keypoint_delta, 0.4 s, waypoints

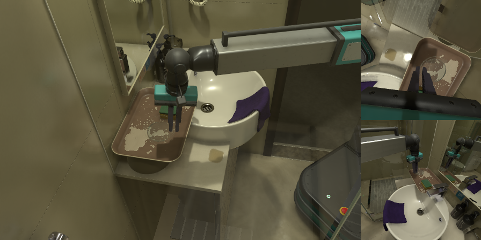R -87 811 745, -13 99 -1, -99 -13 -2, 9. Camera 970, -6 72 69, 100 8 0

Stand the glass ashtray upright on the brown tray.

R490526506488498501506500502
